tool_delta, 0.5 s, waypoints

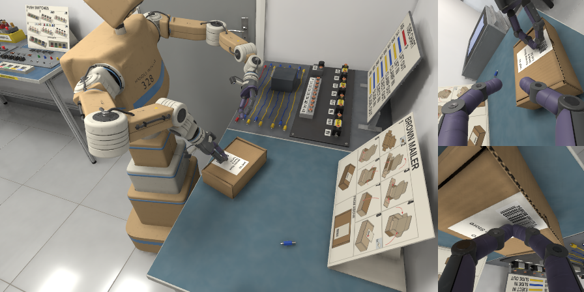R -36 716 693, 53 83 15, -27 0 96, 0, tips 0 -4 144, 0 6 146. L 48 625 827, -21 33 -92, -49 78 39, 21, tips 0 19 146, 0 -18 146. Base. Camera 1643, -5 69 73, 100 8 0

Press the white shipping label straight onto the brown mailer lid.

R512519493500501500500t500526483i500462471 L500500500500500500499t500500500i500500500 B500500500
